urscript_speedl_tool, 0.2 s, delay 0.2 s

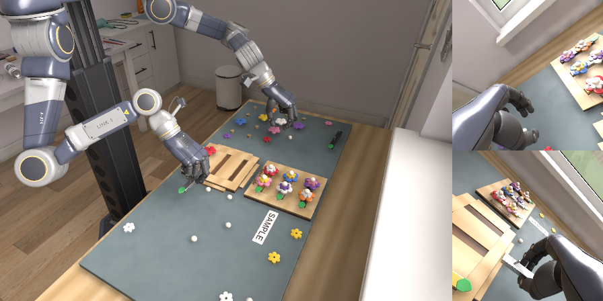R -101 536 604, -2 100 -5, 89 0 -45, 12, tips 16 33 124, 24 60 125, 7 59 126, -10 43 56, -22 42 51. L 158 501 810, 0 100 1, -92 0 40, 27, tips 15 -26 124, 24 -68 125, 7 -68 125, -10 -40 66, -22 -39 59. Base. Camera 614, -2 60 80, 100 3 0

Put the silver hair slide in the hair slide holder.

speedl(in_tool([0.157, 0.010, -0.012, -0.01, -0.04, 0.05]), a=5) # right
rq_move(255) # right
set_thumb([0.000, 0.000, 0.000]) # right
set_index([0.000, 0.000, 0.000]) # right
set_middle([0.000, 0.000, 0.000]) # right
set_ring([0.000, 0.000, 0.000]) # right
set_little([0.000, 0.000, 0.000]) # right
speedl(in_tool([-0.126, -0.185, 0.009, 0.03, 0.01, 0.20]), a=5) # left
rq_move(183) # left
set_thumb([0.000, 0.000, 0.000]) # left
set_index([0.000, 0.000, 0.000]) # left
set_middle([0.000, 0.000, 0.000]) # left
set_ring([0.000, 0.000, 0.000]) # left
set_little([0.000, 0.000, 0.000]) # left
set_base([0.000, 0.000, 0.00])
